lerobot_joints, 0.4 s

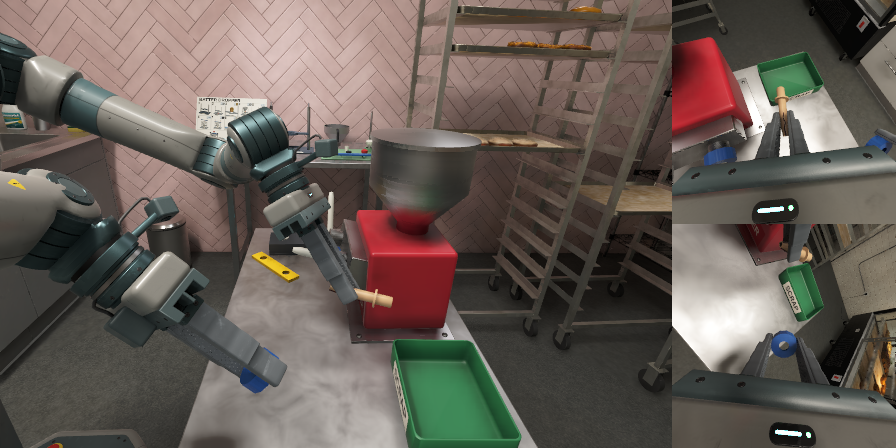R joints 98 48 -121 134 28 -74 -130, 609 -232 125, 71 -1 -71, 57 -58 58, 42. L joints 63 9 -62 93 -142 84 54, 721 -93 135, 51 -30 -80, -29 -94 17, 13. Torso joints 780. Base. Camera 662 -536 440, 7 91 -40, 100 -6 4
{"right_j1.pos": 98.0, "right_j2.pos": 47.7, "right_j3.pos": -121.1, "right_j4.pos": 134.4, "right_j5.pos": 28.1, "right_j6.pos": -74.0, "right_j7.pos": -130.5, "right_grip.pos": 33, "left_j1.pos": 62.6, "left_j2.pos": 8.9, "left_j3.pos": -61.8, "left_j4.pos": 93.3, "left_j5.pos": -141.6, "left_j6.pos": 83.9, "left_j7.pos": 54.3, "left_grip.pos": 10, "t1.pos": 780.1, "forward.pos": 0.0, "left.pos": 0.0, "turn_left.pos": 0.0}

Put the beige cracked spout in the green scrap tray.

{"right_j1.pos": 98.0, "right_j2.pos": 47.7, "right_j3.pos": -121.1, "right_j4.pos": 134.4, "right_j5.pos": 28.0, "right_j6.pos": -74.0, "right_j7.pos": -130.5, "right_grip.pos": 25, "left_j1.pos": 67.8, "left_j2.pos": -3.3, "left_j3.pos": -66.0, "left_j4.pos": 61.0, "left_j5.pos": -141.6, "left_j6.pos": 67.4, "left_j7.pos": 36.5, "left_grip.pos": 0, "t1.pos": 780.1, "forward.pos": 0.0, "left.pos": -0.1, "turn_left.pos": 0.0}
